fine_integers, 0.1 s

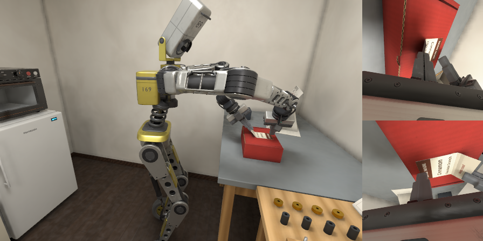R 545 -151 104, 13 51 -85, -97 24 0, 0. L 458 -98 101, 68 -18 -71, 69 -17 71, 0. Base. Camera 120 -931 418, -2 95 -32, 100 3 2
54458,-15095,10446,-16359,20977,4673,0,45823,-9832,10146,19340,15016,6181,16,0,0,0

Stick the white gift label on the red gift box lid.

54469,-14904,10336,-16335,20960,4645,28,45736,-9856,10108,19357,15021,6180,0,-3,0,0
